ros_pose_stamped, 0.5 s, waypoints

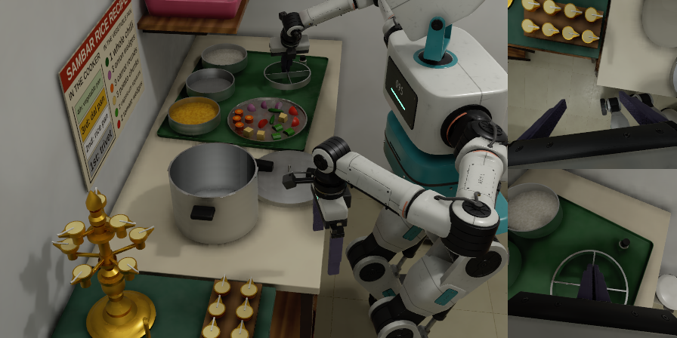R 283 -716 53, -1 -47 -88, -100 1 0, 2. L 390 275 158, 0 0 -100, 0 -100 0, 128. Base. Camera 684 1257 1190, -11 -78 -62, -99 16 -3
right_pose: {position: {x: 0.2828, y: -0.7161, z: 0.0530}, orientation: {x: 0.681, y: -0.690, z: 0.172, w: 0.174}}
right_gripper: {position: 0.0024}
left_pose: {position: {x: 0.3898, y: 0.2749, z: 0.1584}, orientation: {x: 1.000, y: 0.000, z: 0.000, w: 0.000}}
left_gripper: {position: 0.1280}
base: {forward: 0.0000, left: 0.0000, turn_left: 0.000}

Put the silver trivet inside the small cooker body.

right_pose: {position: {x: 0.3718, y: -0.5595, z: 0.1224}, orientation: {x: 0.769, y: -0.592, z: 0.193, w: 0.147}}
right_gripper: {position: 0.0000}
left_pose: {position: {x: 0.3897, y: 0.2751, z: 0.1581}, orientation: {x: 1.000, y: 0.000, z: 0.000, w: 0.000}}
base: {forward: 0.0000, left: 0.0001, turn_left: 0.000}
